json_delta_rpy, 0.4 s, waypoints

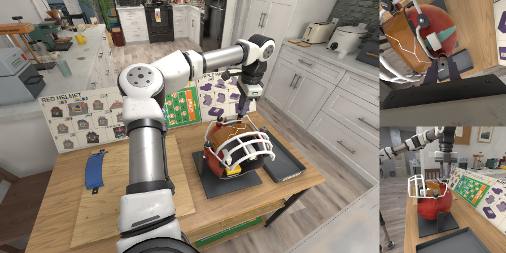R 610 -434 324, 0 0 -100, 93 -37 0, 24. Base. Head -25 43. Camera 245 -36 700, 66 -31 -68, -43 -90 0

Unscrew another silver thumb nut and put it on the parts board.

{"arm": {"position": {"x": -0.1, "y": -0.6, "z": 0.5}, "rotation": {"roll": 0.0, "pitch": 0.0, "yaw": -6.2}, "grip": 0.35}, "base": {"forward": -0.1, "left": -0.1, "turn_left": 0.0}, "head": {"pan": -0.2, "tilt": 0.0}}
